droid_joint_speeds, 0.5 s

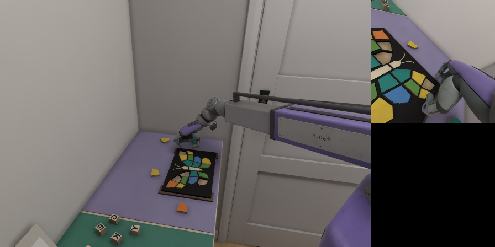R joints 10 76 206 39 -62 -74, 767 -10 40, 0 5 -100, 64 76 3, 22, tips 17 19 106, 17 77 105, 6 35 83, -8 29 73, -18 31 64. Torso joints 701. Base. Camera 93 599 650, 66 -59 -47, -65 -76 2

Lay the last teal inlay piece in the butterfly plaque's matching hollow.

[0.11, -0.02, 0.072, -0.28, 0.44, 0.15, 0.75, 0.000, 0.000, 0.000, 0.000, 0.000, 0.000, 0.001, 0.000, 0.002, -0.002, 0.002, 0.004, -0.001, 0.002, 0.006, 0.000, 0.000, 0.000, 0.000]
